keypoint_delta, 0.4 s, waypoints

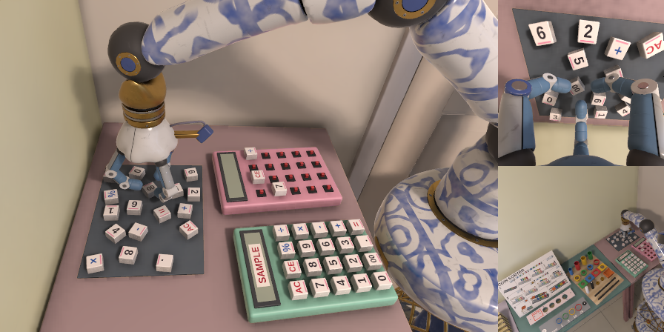R -118 479 456, 1 100 0, -33 0 -94, 31, tips 0 -24 132, 20 11 132, -20 12 132. Base. Camera 505, 7 67 74, 99 -11 0

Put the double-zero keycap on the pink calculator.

R500510500502500504498500496t500500500i500500500m499500500 B500500500
